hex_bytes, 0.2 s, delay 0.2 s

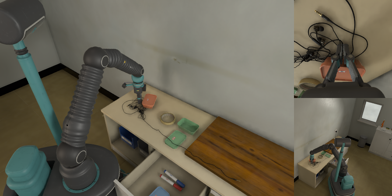R -86 865 1091, 0 100 0, 10 0 99, 1. Camera 1282, -3 61 79, 100 4 0

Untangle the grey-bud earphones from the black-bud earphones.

81A8477FE800800800FEE
